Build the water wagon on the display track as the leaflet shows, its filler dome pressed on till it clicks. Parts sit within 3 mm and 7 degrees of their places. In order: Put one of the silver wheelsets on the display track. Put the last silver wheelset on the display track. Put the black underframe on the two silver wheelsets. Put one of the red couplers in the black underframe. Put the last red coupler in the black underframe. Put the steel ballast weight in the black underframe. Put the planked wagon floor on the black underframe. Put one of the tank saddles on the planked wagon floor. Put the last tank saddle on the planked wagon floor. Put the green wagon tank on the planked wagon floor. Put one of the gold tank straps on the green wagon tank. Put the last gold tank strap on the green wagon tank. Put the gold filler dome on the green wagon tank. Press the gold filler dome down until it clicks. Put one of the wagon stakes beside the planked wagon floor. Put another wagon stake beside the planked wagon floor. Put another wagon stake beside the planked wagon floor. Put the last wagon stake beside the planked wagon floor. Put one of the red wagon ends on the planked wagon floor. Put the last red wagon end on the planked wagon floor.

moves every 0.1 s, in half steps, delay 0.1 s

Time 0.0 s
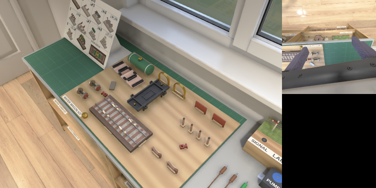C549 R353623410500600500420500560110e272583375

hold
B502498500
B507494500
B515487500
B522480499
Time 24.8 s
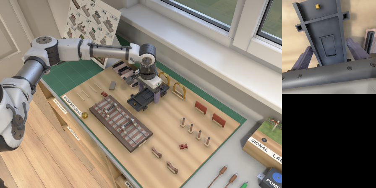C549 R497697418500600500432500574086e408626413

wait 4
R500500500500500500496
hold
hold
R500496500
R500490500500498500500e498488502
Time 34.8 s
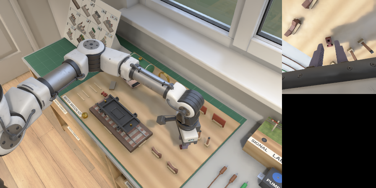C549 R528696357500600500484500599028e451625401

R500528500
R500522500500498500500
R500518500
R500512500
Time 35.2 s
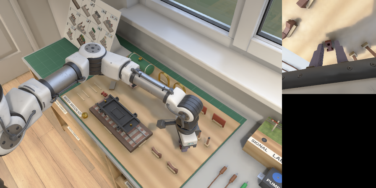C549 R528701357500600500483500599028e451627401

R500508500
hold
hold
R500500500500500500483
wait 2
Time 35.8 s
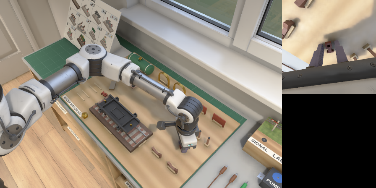C549 R528702357500600500483500599028e451628401

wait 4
R500500500500500500496
hold
hold
R500496500
R498490500500504500500e502486502
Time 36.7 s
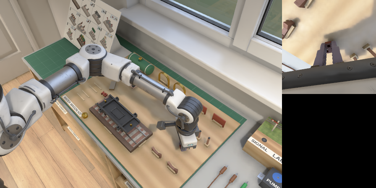C549 R528702357500600500483500599014e451628401

R487478504500516500500
R471466511500530500500
R452458517500538500500
R437456521500540502500
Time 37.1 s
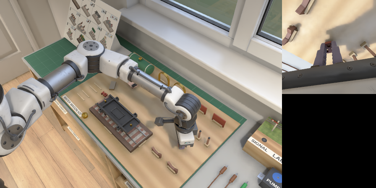C549 R523695359500600500501500600014e446623404

R425458522500540502500e428466535
R420458525500540500500e420464534
R414460526500540502500e415468531
R413460528500540502500e414470524
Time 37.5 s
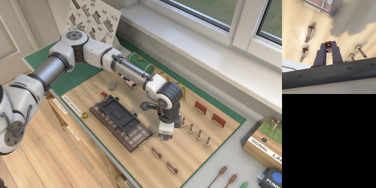C549 R509687363501600500526500597014e430617411

R413464528500540502500e408474521
R416468527500538502500e410474513
R422476526500538502500e413480510
R430482523500540502500e424482504
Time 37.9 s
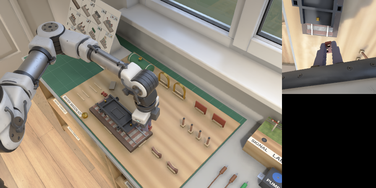C549 R491680368500600500552500585014e411611414

R444494518500540502500
R461504513500536500500
R478514506500524500500
R493516503
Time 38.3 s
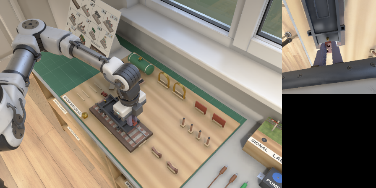C549 R480679371500600500573500569014e401611414

R500512500
hold
hold
hold
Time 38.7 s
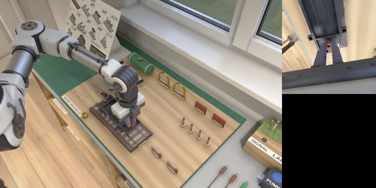C549 R480681372500600500574500567014e401612414

R502504498
R502508498500498500500
R502512498
R502512500
R500512500
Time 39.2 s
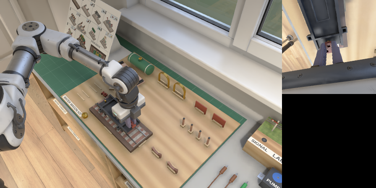C549 R480683371500600500573500568014e402613414

R500512500
R500512500
R500510500
hold
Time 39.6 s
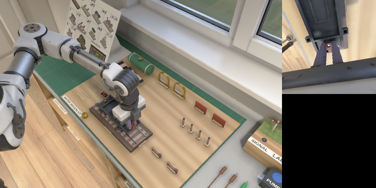C549 R480686371500600500573500568014e402614414

R500502500
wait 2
R500500500500500500510
R500500500500500500509
hold
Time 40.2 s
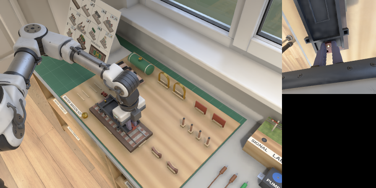C549 R480686371500600500573500568014e402614414

hold
hold
hold
R500494500
R500484500
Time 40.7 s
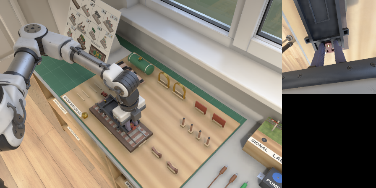C549 R480686371500600500573500568023e402614414

R491474515500500500505
R476468538500496500500e452476497
R459468566500494500500e424472492
R447474586500494500500e403478486
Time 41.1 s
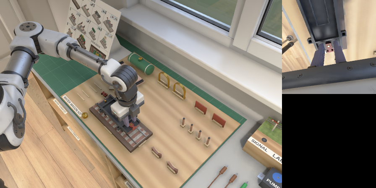C549 R477681376500600500572500569023e393610413

R441482597500496500500e402484479
R439492598500496500500e403492475
R438498600500494500500e418492472
R438504600
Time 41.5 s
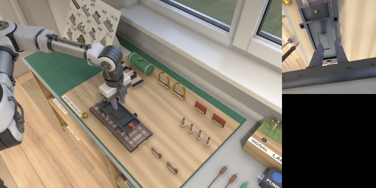C549 R465677396500600500570500571028e374608408

R440512601500496500500
R441520599500496500500
R445534587500494500500e457514480
R456548573502494500500e472516487
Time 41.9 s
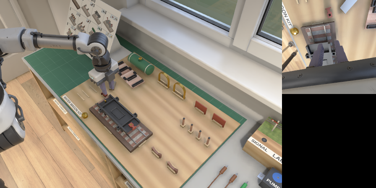C549 R452680416500600499568501574028e362611402

R470554551502496500500
R485554526
R495542507
hold
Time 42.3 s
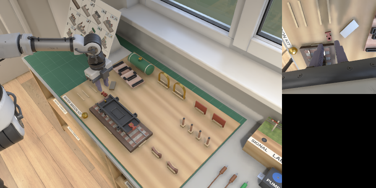C549 R446691425500600499566500575028e361616401

R500504500
hold
hold
R500522500500498500500
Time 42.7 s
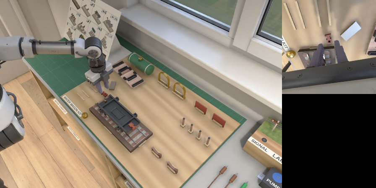C549 R446693425500600500566500575028e361616401

R500544500
R500544500
R500528502
R500514502
